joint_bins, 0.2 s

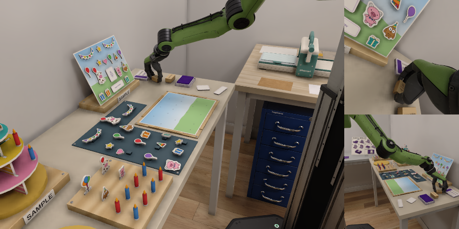R joints 7 37 58 -51 48, 411 -578 19, -18 -14 -97, 60 -80 0, 33, tips 15 21 125, 24 69 126, 6 69 126, -10 40 66. Torso joints 853. Base. Camera 479 602 522, -10 -86 -51, -99 12 -1

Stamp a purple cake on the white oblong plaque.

128 128 128 128 128 41 129 142 122 127 120 126 128 121 125 128 128 126 128 128 128 128
